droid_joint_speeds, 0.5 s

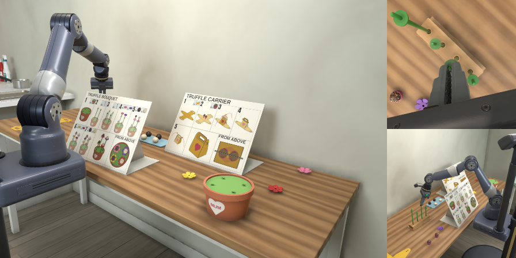R joints -32 43 66 9 55 153, 551 344 195, 18 26 -95, 82 -57 -1, 5. Torso joints 501. Base. Camera -391 -1005 475, 76 59 -27, 61 -79 2

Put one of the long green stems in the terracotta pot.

[0.01, -0.17, -0.28, -0.04, 0.44, 0.08, 1.00, 0.000, 0.000, 0.000, 0.000]
